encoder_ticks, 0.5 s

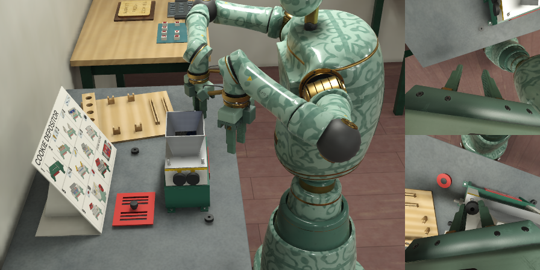R joints 106 19 -96 109 -114 101 -152, 398 -28 191, -1 1 -100, -50 86 1, 26. L joints 169 78 -134 130 164 -129 65, 312 348 327, -1 1 -100, -52 -85 0, 42. Torso joints 325. Base. Camera 411 1494 1125, -1 -83 -56, -100 3 -2
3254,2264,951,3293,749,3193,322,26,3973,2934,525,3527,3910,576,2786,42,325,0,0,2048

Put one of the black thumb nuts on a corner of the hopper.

3240,2263,937,3301,728,3178,339,16,3973,2934,525,3527,3910,576,2786,42,325,0,0,2048
